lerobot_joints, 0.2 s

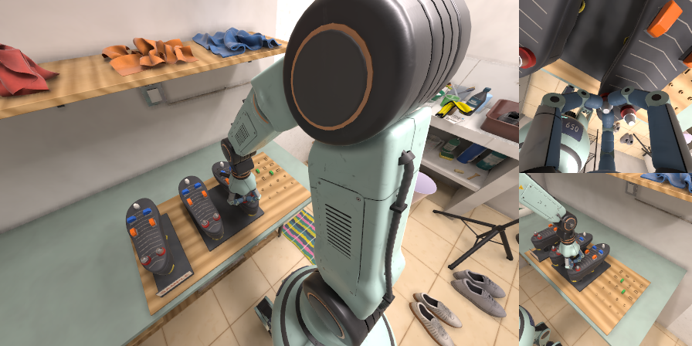R joints 1 8 127 1 38 86, 356 -7 162, 1 0 -100, 5 -100 0, 14, tips 0 -13 132, 15 4 132, -11 11 132. Torso joints 285. Base. Camera 35 163 714, 53 -40 -75, -60 -80 0
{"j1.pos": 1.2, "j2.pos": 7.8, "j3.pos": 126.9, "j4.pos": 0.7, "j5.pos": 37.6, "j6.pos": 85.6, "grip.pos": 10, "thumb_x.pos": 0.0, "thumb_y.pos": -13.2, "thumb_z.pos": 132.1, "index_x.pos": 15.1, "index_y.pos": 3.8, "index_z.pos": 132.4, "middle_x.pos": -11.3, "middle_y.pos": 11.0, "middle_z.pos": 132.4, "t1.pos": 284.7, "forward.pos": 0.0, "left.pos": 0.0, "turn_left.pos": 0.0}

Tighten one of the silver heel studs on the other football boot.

{"j1.pos": 1.4, "j2.pos": 8.0, "j3.pos": 126.6, "j4.pos": 1.1, "j5.pos": 38.1, "j6.pos": 90.6, "grip.pos": 0, "thumb_x.pos": 0.0, "thumb_y.pos": 5.5, "thumb_z.pos": 116.2, "index_x.pos": -15.6, "index_y.pos": -4.7, "index_z.pos": 104.9, "middle_x.pos": 11.0, "middle_y.pos": -9.5, "middle_z.pos": 105.9, "t1.pos": 284.7, "forward.pos": 0.0, "left.pos": 0.1, "turn_left.pos": 0.0}
